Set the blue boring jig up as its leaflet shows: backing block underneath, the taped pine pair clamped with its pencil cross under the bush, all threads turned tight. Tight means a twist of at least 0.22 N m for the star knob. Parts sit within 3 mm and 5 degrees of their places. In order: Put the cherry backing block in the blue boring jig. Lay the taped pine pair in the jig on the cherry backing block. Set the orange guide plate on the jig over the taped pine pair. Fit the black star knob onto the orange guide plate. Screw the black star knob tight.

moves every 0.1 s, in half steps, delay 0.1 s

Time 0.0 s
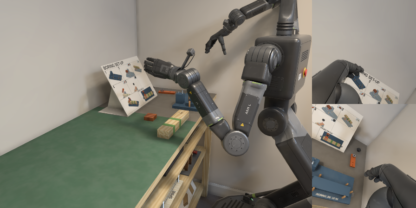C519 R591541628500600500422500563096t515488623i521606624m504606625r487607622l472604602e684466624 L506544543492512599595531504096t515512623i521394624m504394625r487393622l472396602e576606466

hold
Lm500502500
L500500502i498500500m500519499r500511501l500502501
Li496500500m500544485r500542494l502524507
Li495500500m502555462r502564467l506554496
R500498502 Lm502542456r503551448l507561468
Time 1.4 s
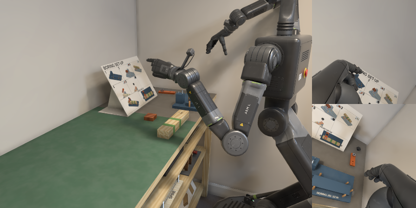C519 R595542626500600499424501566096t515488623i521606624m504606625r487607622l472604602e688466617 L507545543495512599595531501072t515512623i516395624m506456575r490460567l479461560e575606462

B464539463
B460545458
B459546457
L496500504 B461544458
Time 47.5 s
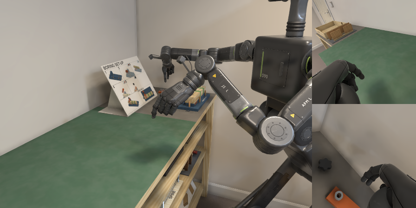C519 R521597678502600502522498598063t515508625i524586625m507586625r490540566l479539559e592551633 L508576465469591526576507565045t514494625i515413625m506456574r490460566l479461559e587576418

R504528496496516504500
R504512498498508502500
hold
R502498498
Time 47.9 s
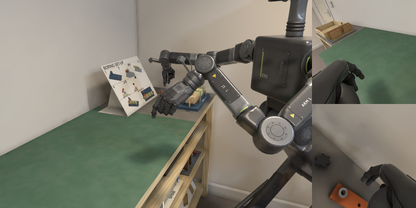C519 R521601678500600500530500596063t515508625i524586625m507586625r490540566l479539559e590554631 L508576465469591526576507565045t514494625i515413625m506456574r490460566l479461559e587576418

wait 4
R504496500
hold
hold
hold
R504504498t500504500i500495500m500495500
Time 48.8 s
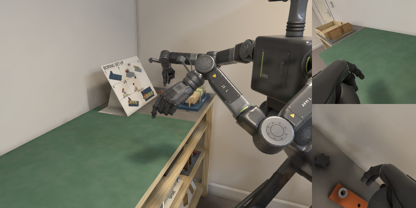C519 R521601678500600500529500596063t515508625i524586625m507586625r490540566l479539559e590554631 L508576465469591526576507565045t514494625i515413625m506456574r490460566l479461559e587576418

R504512498
R504526498t500504500
R504536498t500503500
R504544498t500510499i499495500m500495499r500500498l500500498
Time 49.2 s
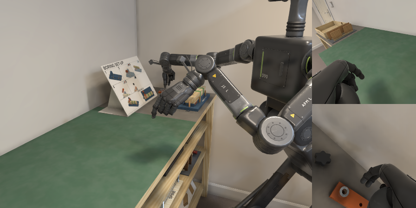C519 R521606678500600500529500596054t515512625i524581625m507581625r490540566l479539559e591556631 L508576465469591526576507565045t514494625i515413625m506456574r490460566l479461559e587576418

R504544498t500501500i500499500m500499500r500500499l500499500
R504536498502500500500m500501500r500500501l500500501
R504526498i500502500r500500501
R502516498m500501500
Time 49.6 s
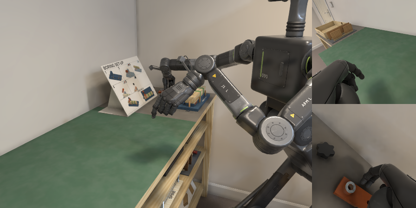C519 R522615678500600500529500596052t515514625i524580625m507581625r490540566l478539560e590560629 L508576465469591526576507565045t514494625i515413625m506456574r490460566l479461559e587576418

R502508498
R502502498
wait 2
Rt500503500i500497500m500497500
Rt500509500i500492500m500492500
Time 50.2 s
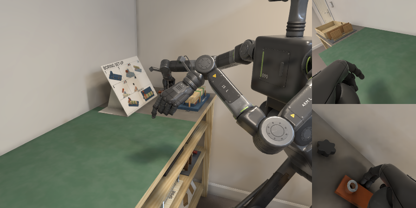C519 R522616678500600500529500596052t515513625i523580625m507580625r490540566l478539560e590560629 L508576465469591526576507565045t514494625i515413625m506456574r490460566l479461559e587576418

Rt500512500i500488500m500488500
Rt500512500i500489500m500488500
Rt500510500i500498500m500495500
Rt500505499i500498499m500499499l500500499
